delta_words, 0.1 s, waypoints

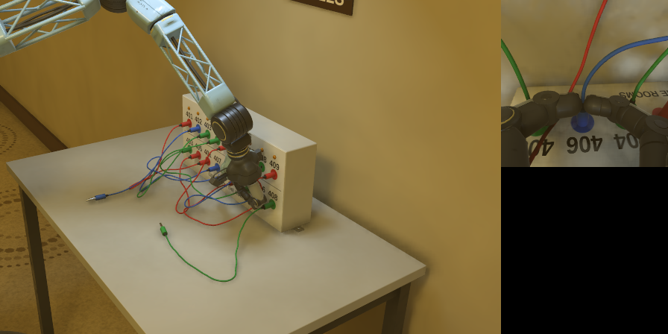R 23 822 1496, 19 95 26, -57 -10 81, 1, tips 0 -15 158, 30 123 158, 0 9 159, -30 127 155. Base. Camera 888, 1 43 90, 100 -3 0

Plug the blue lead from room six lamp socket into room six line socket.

R right 4 away 4 tipnear 1 tipleft 1 close 1t500504498i500503497m500495498r500497503 B500500500
